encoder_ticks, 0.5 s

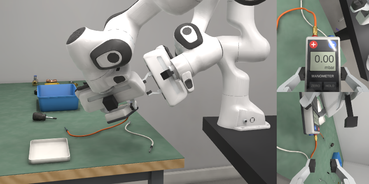R joints 73 -2 -30 145 -117 39 -110, 479 -48 175, 88 6 -46, 46 -28 84, 30. L joints -7 32 33 103 14 68 93, 571 63 127, -45 -33 -83, -88 31 36, 65. Camera 622 1207 418, -9 -98 -20, -100 9 1
2877,2025,1704,3699,722,2493,797,30,1973,2407,2420,3222,2206,2820,3105,65

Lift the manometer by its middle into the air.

2884,2063,1716,3677,720,2511,804,30,2003,2475,2415,3062,2163,3039,3116,55
